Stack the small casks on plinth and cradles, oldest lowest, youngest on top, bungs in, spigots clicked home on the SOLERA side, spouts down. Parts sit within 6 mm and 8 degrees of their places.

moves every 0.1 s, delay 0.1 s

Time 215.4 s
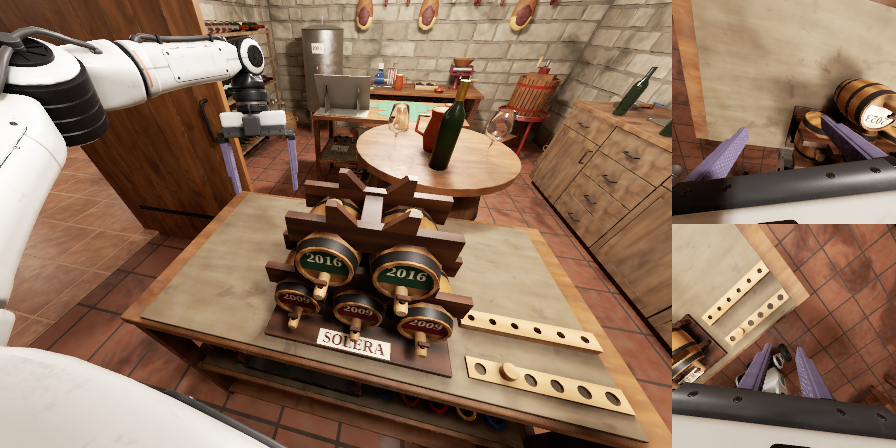C543 R614578252500600500550500414042e631536184 L457583365503597476599500513128e423518314 E520542

B500500491
B500500477
L502500500 B500500460
R501501499 B500500446
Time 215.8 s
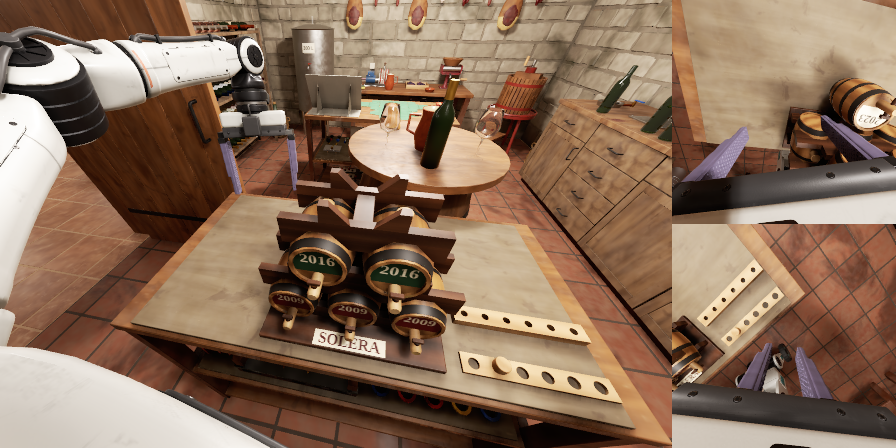C543 R614578252500600500550500414042e632536186 L457583365503597476599500513128e422518312 E520542

R501500498 L502499500 B500500437
B500500434
L501500500 B500500434
B500500439
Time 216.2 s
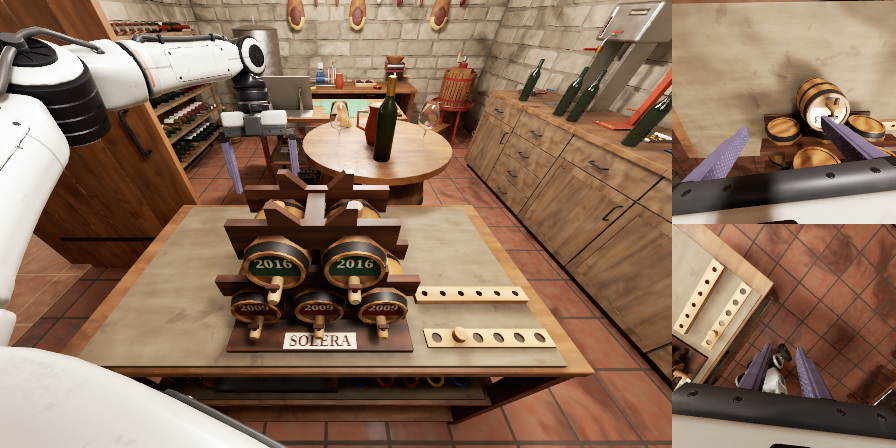C543 R614578252500600500550500414042e631536183 L458583365503597476599500513128e424518314 E520542

B500500448
L499500500 B500500461
R499500501 L498500500 B500500477
L498500500
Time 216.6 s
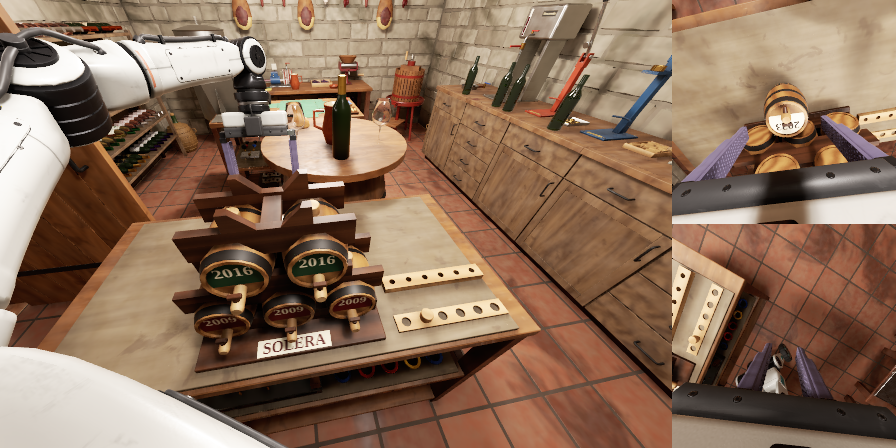C543 R614578252500600500550500414042e631536185 L458583365503597476599500512128e423518313 E520542

R499500501 L498500500
hold
hold
hold
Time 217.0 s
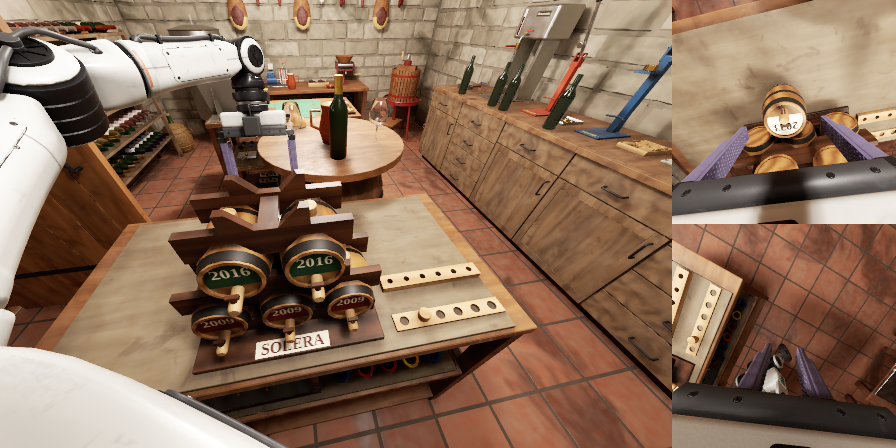C543 R614578252500600500550500414042e631536184 L458583365503597476599500513128e423518313 E520542

L500511498
L500524497
L501532495
L501535494
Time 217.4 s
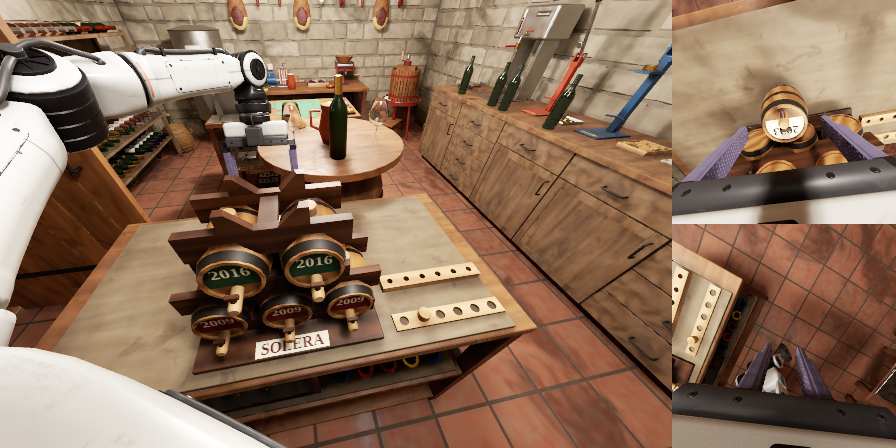C543 R614578252500600500550500414042e631536184 L458589364503597476599500513128e422520314 E520542

L501536493e492511500
L501537492e493510500
L501536491e494511501
L501535491
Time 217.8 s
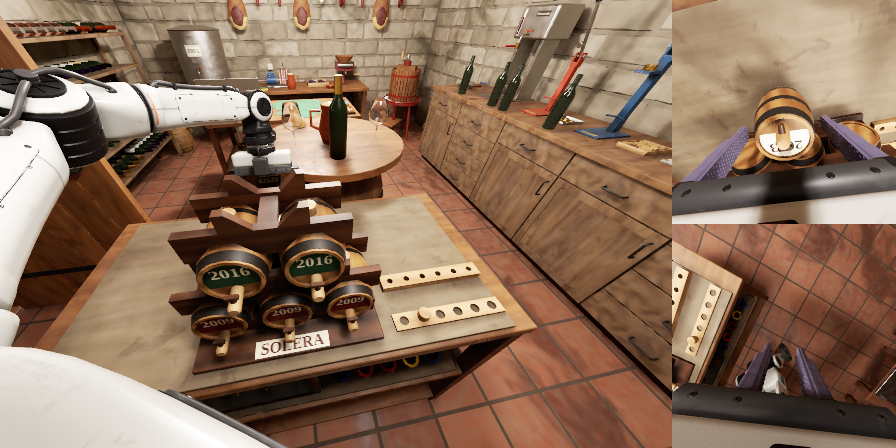C543 R614578252500600500550500414042e631536184 L458603361503597476599500513128e418525314 E520542

L501530493
L501524494
L501517496
L500512497
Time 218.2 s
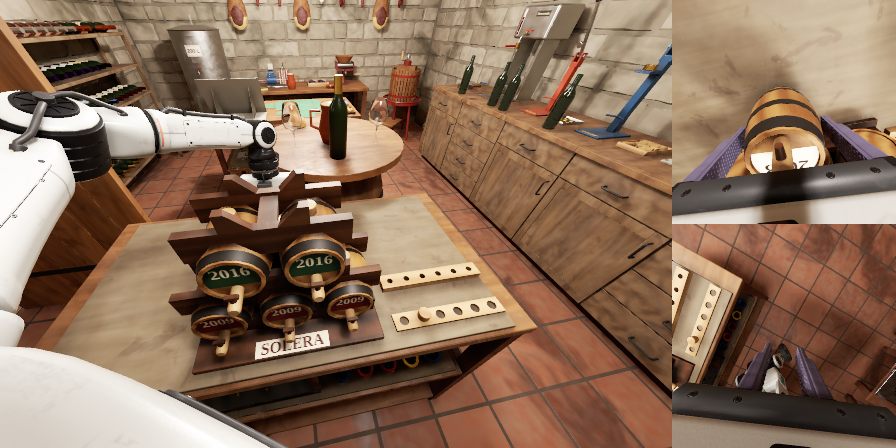C543 R614578252500600500550500414042e631536184 L459618358503597476599500513128e416530314 E520542

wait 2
L500500500
hold
L500500500500500500460
L500500500500500500460
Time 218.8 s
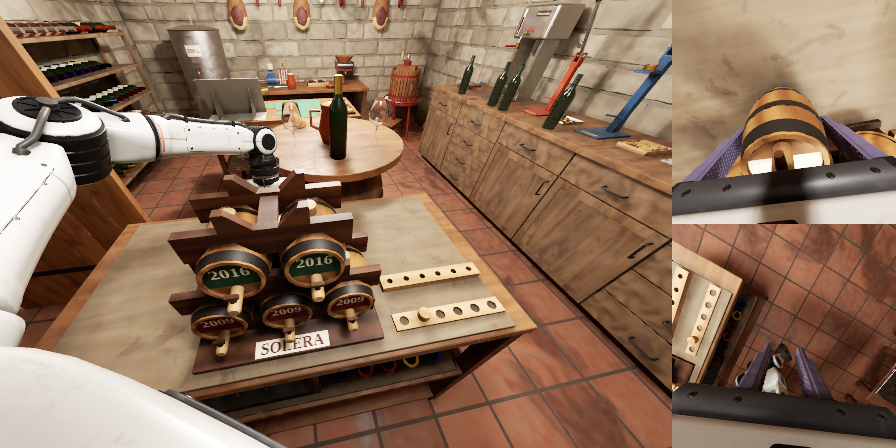C543 R614578252500600500550500414042e631536184 L459620357503597476599500513128e416532314 E520542

L500500500500500500460
hold
L500500500500500500460
L501500500500500500490
L501499500500500500490
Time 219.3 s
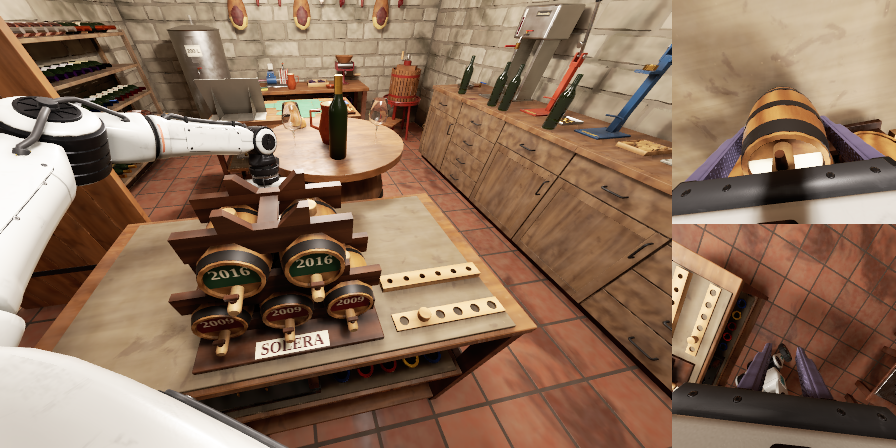C543 R614578252500600500550500414042e631536184 L459620357503597476599500513123e416532314 E520542

L501492500500500500490
L501484501500501500500
L501478505503506501500
L502476510506513503500
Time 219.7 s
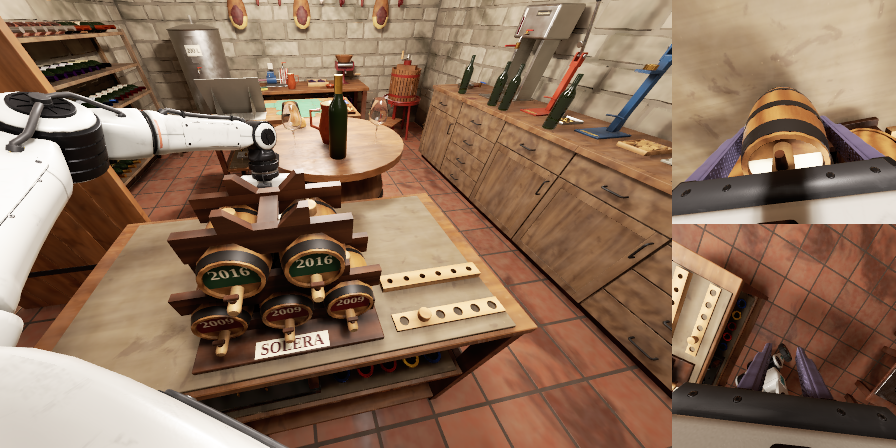C543 R614578252500600500550500414042e631536184 L459616357502597476599500511123e416530314 E520542

L504483518509522506500
L507492524511529508500
L510494526512531508500
L512491527513532509500e519489503
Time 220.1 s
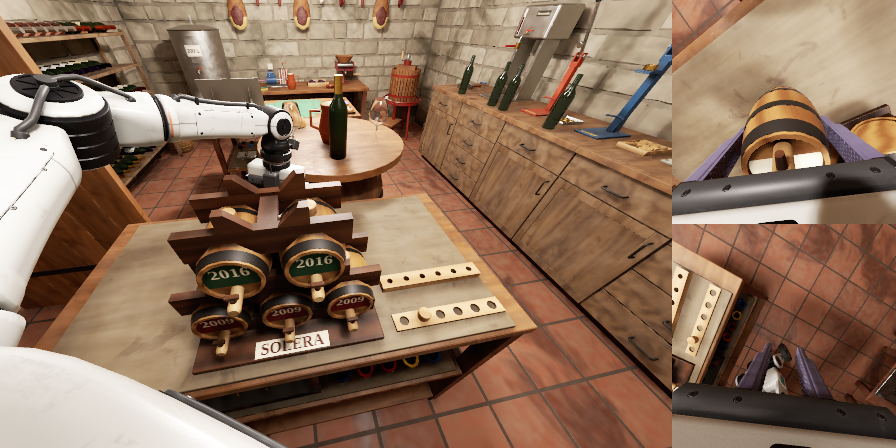C543 R614578252500600500550500414042e631536184 L461611366487599493596511476123e421526315 E520542

L514488528512532510500e521488502
L517485528511531511500
L520482527511531512500e517497502
L523480526512531513500
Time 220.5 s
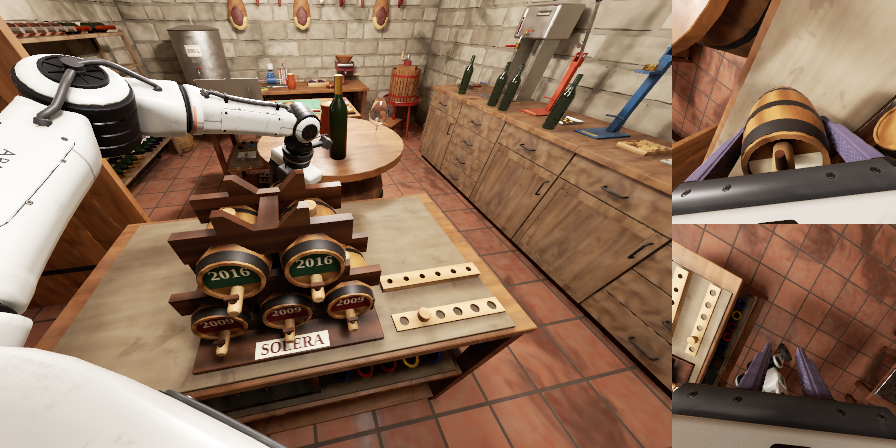C543 R614578252500600500550500414042e631536184 L466607377476596516576529441123e430523316 E520542

L526477525511530514500
L529474524511530514500
L532471522511529515500
L534470519512528517500e519495499
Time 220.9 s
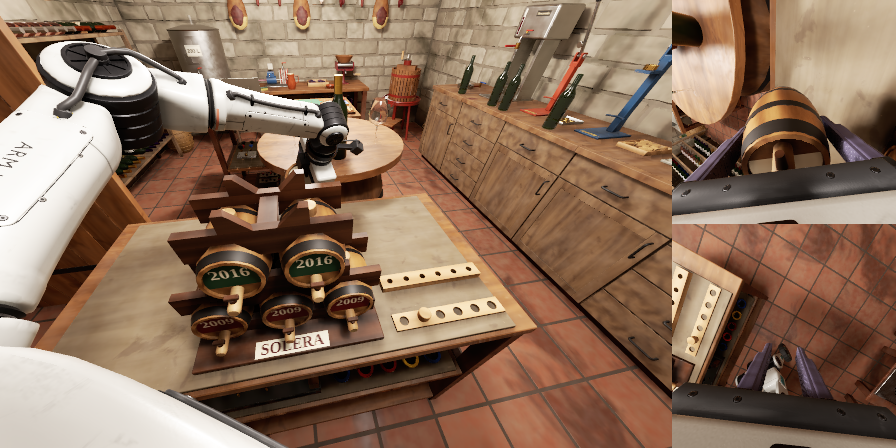C543 R614578252500600500550500414042e631536184 L478598388471585545533553422123e438520316 E520542

L537467517512527517500e519494498
L539466514512527518500e520489496
L541463511513526519500
L543462507514524519500e518494496
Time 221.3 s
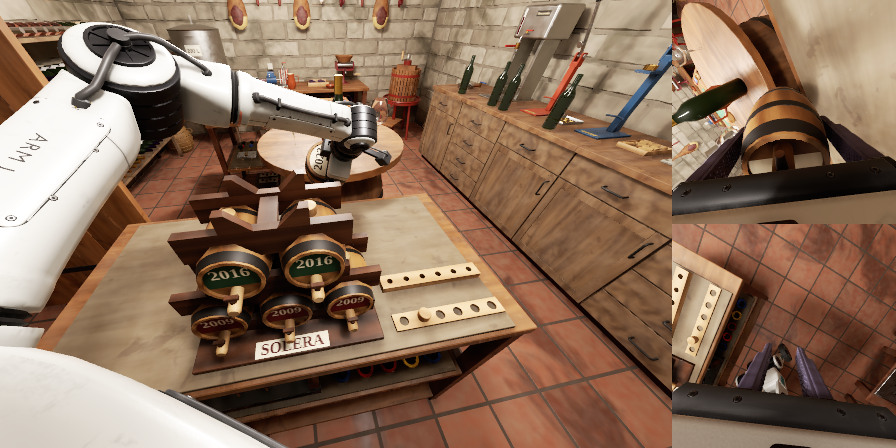C543 R614578252500600500550500414042e631536184 L493584396475567570484568429123e447517315 E520542

L545460503514523519500
L546459500515522520500
L547458496516521520500e519492493
L547459491516519520500e517494493
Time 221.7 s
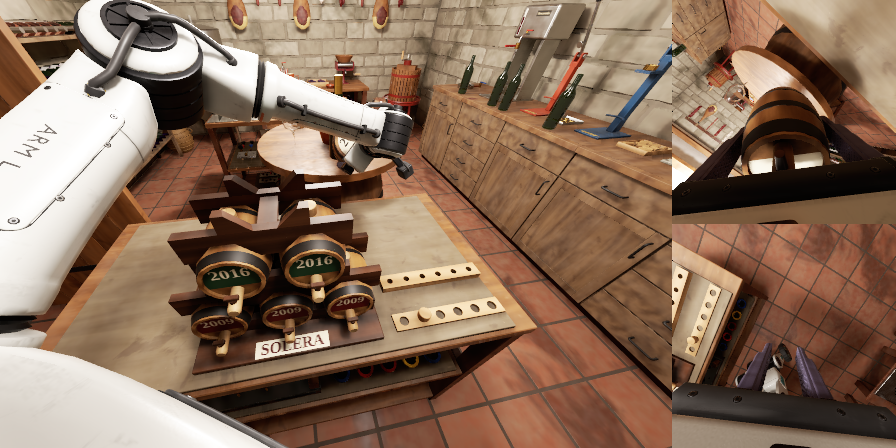C543 R614578252500600500550500414042e631536183 L513568398487544589441569457123e456513313 E520542

L546458488516517519500e519490490
L545458484517516519500e519488489
L544460480517515519500e516493492
L543460477518514518500
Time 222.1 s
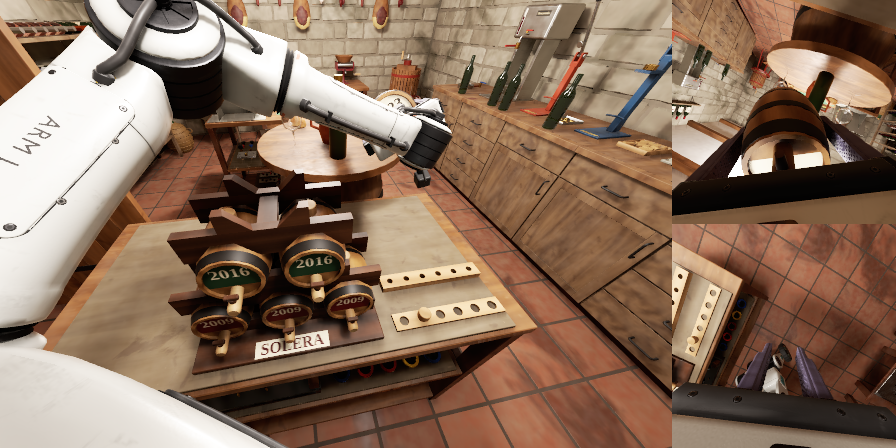C543 R614578252500600500550500414042e631536184 L536548392505516599413550496123e464509309 E520542

L542461474518512517500
L540461471519511516500e517491488
L538463467519510515500e514494490
L535464466519508514500e514493488
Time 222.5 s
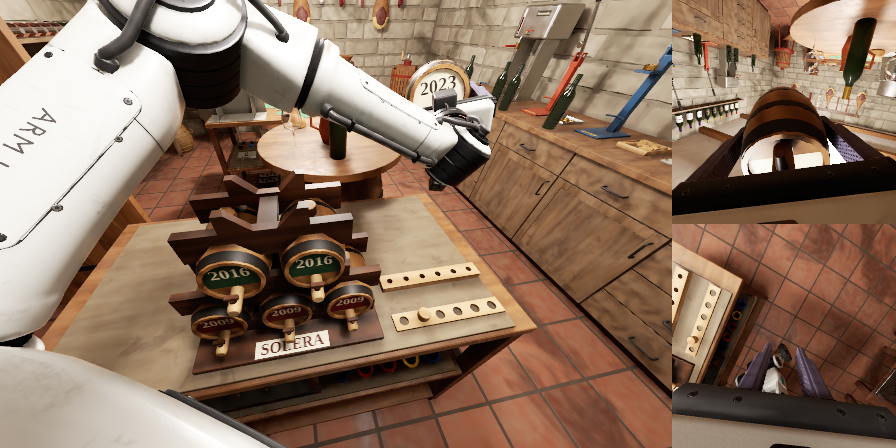C543 R614578252500600500550500414042e631536184 L554532380522493597405522523123e471506304 E520542

L529469469516506512500e511497492
L522477475513505509500e507499496
L512487487508503504500e504500498
L503495496
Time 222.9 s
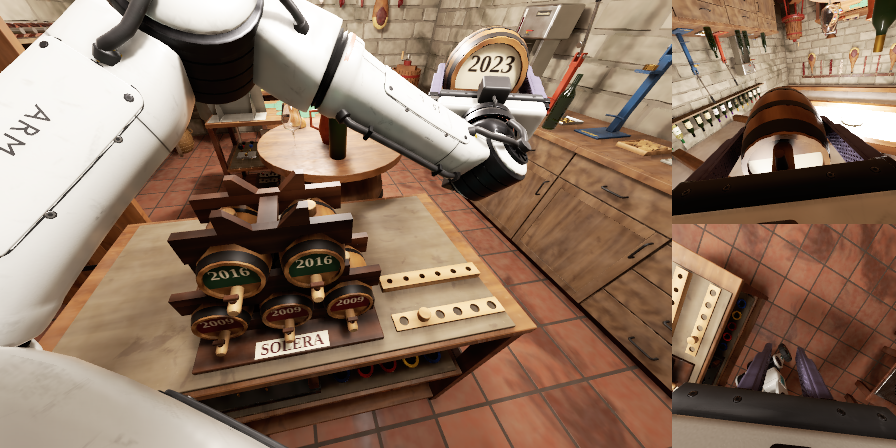C543 R614578252500600500550500414042e631536184 L566520368533477591406500534123e476504301 E520542

L499498500
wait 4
L499498500
hold
hold
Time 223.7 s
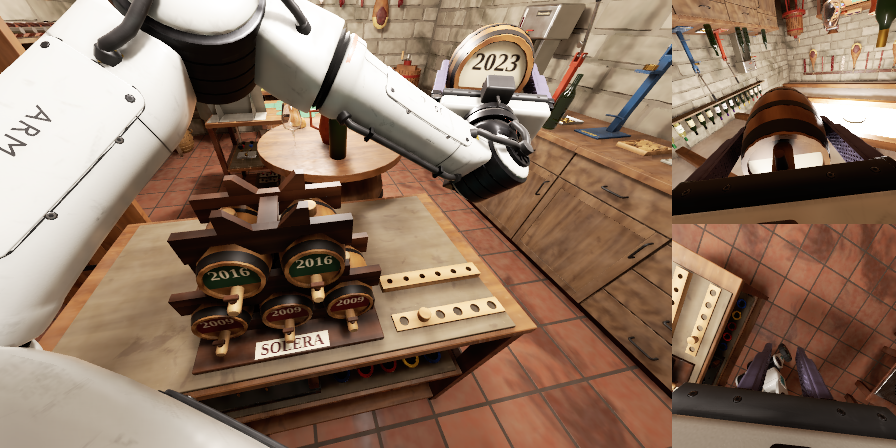C543 R614578252500600500550500414042e631536184 L566520368533476591406500534123e476504300 E520542

hold
B497500504
B489500514
B478500527
R498499499 L497496498 B466499541
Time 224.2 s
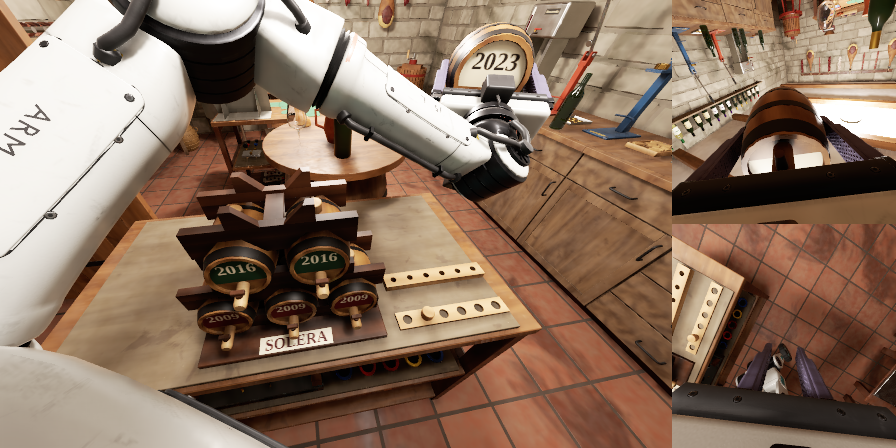C543 R613578252500600500550500414042e631536183 L566520368533476591406500534123e477504301 E520542

L496496498 B457498553
R499499499 B449497562
L499498499 B444496569
B442496572
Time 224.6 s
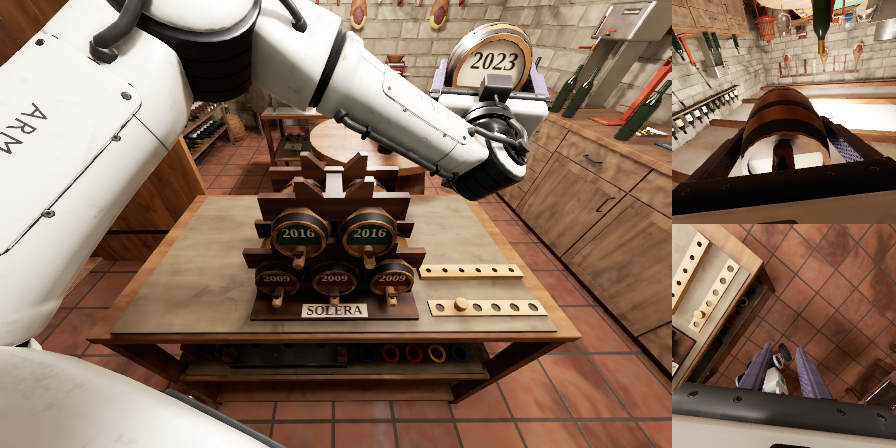C543 R613578252500600500550500414042e632536183 L566520368533476591406500534123e479503304 E520542

B442496572
R500500500 B444496569
B449497563
B457498555
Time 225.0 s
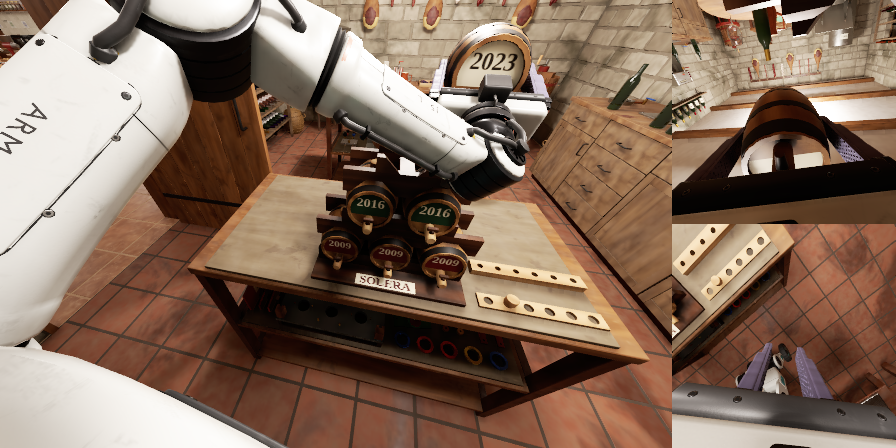C543 R614578252500600500550500414042e631536184 L566520368533476591406500534123e476503301 E520542

B466498544
B476499531
L503499500 B487500516
R501500499 L503499500
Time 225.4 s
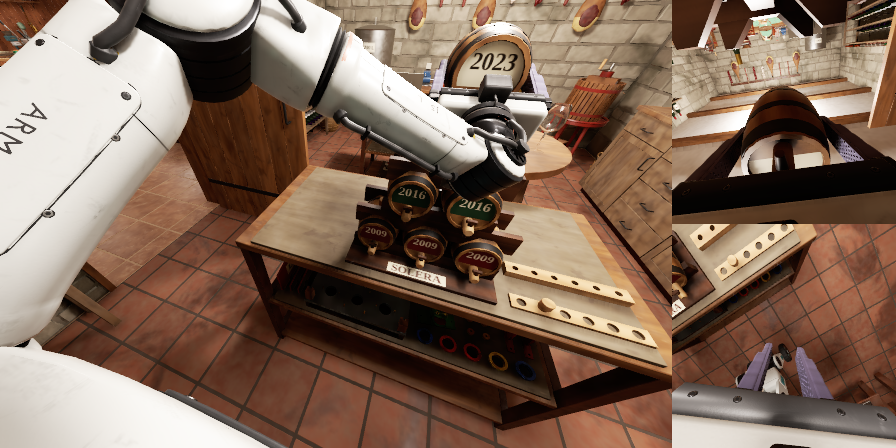C543 R614578253500600500550500414042e632536184 L566519368533476591406500534123e476503302 E520542

hold
hold
hold
hold
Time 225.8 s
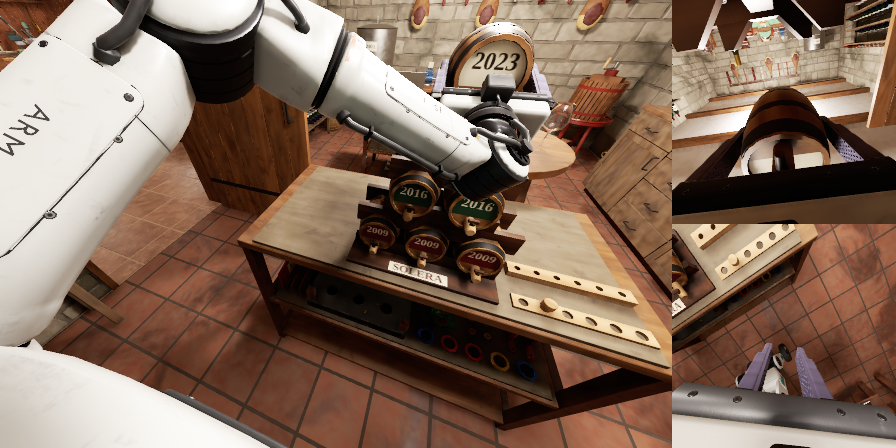C543 R613578252500600500550500414042e631536183 L566520368533476591406500534123e476504300 E520542

hold
hold
L500509499
L501519498
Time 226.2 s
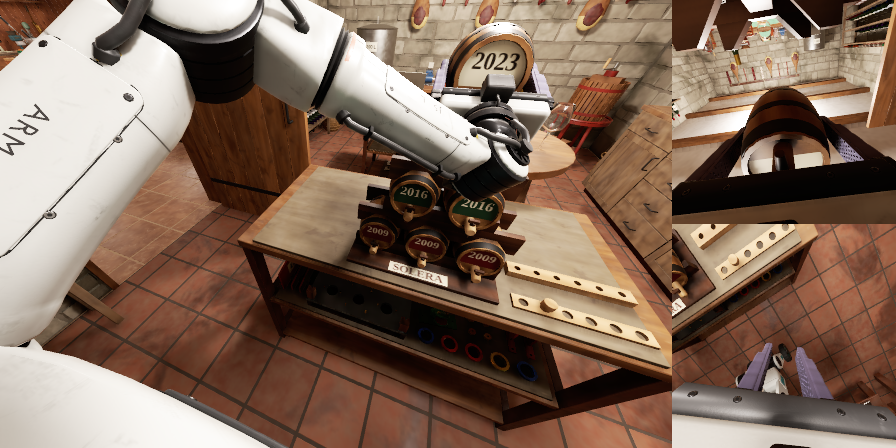C543 R614578252500600500550500414042e631536184 L566520368533476591406500534123e476504300 E520542

L502527497e503520510
L502529497500501500500e502524512
L501530498
L500528498e504522507
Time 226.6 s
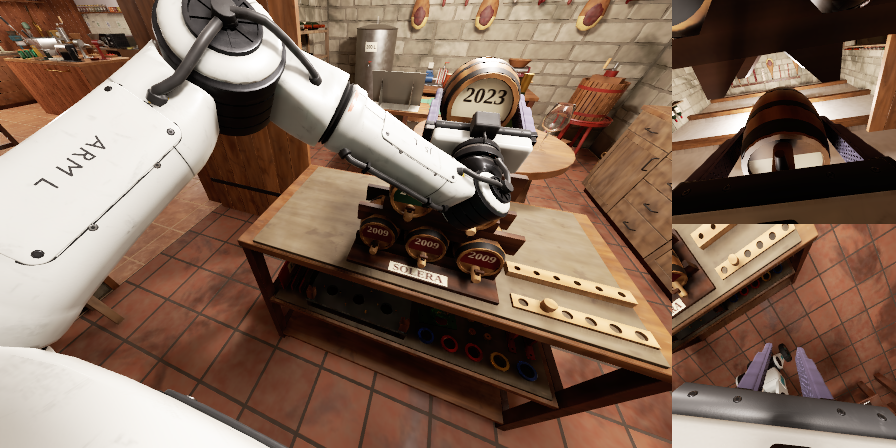C543 R614578252500600500550500414042e631536184 L567532367534477591406500535123e478511304 E520542

L501524498e502523508
L500519499e501518506
L500513500
L500510499
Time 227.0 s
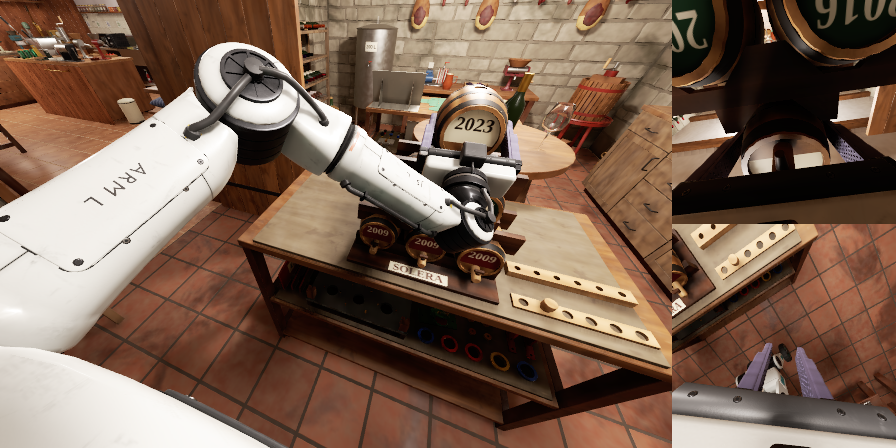C543 R614578252500600500550500414042e631536184 L567543366534476591406500535123e479520307 E520542

L500505499
hold
hold
R500500500500500500496 L500501500500500500510
hold
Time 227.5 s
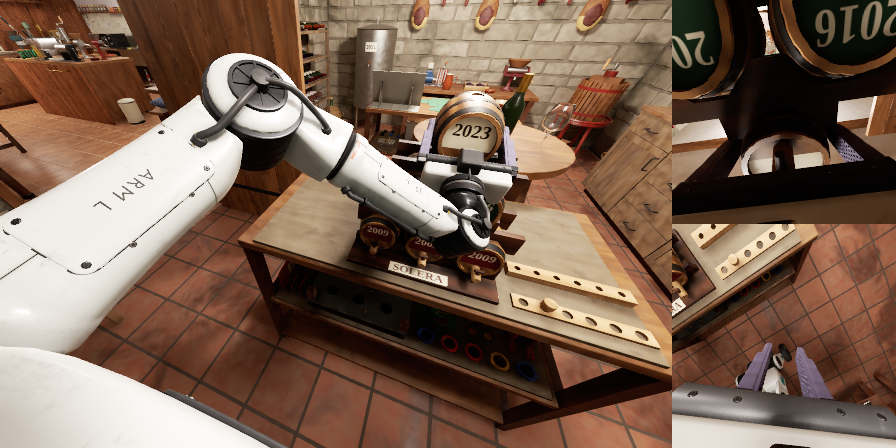C543 R614578252500600500550500414042e631536184 L567545367534476591406500535123e479522307 E520542

hold
hold
hold
hold
